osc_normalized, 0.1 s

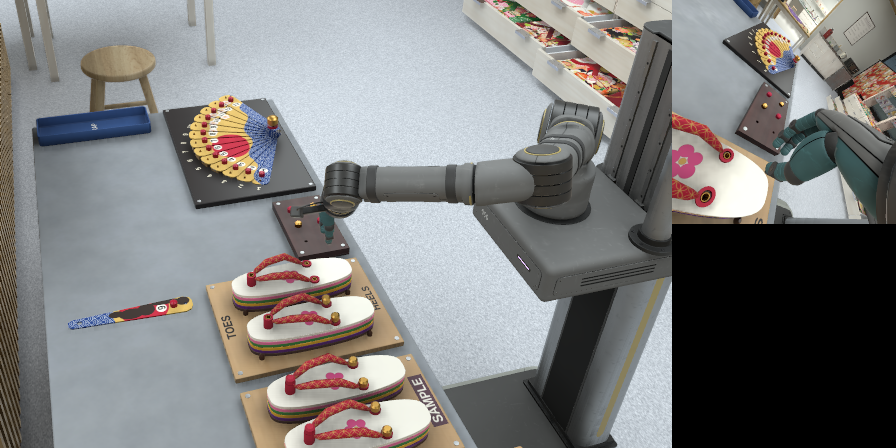R 503 -53 110, -1 -3 -100, -25 -97 3, 19, tips 12 24 105, 20 55 106, 5 55 105. Base. Camera 884 1031 984, -28 -75 -60, -95 31 5

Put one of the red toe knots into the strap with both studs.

[-0.038, -0.142, -0.002, 0.000, 0.003, -0.068, 0.52, 0.000, 0.000, 0.000, 0.000, 0.000, 0.000, 0.000, 0.000, 0.000, 0.000, 0.000, 0.000]
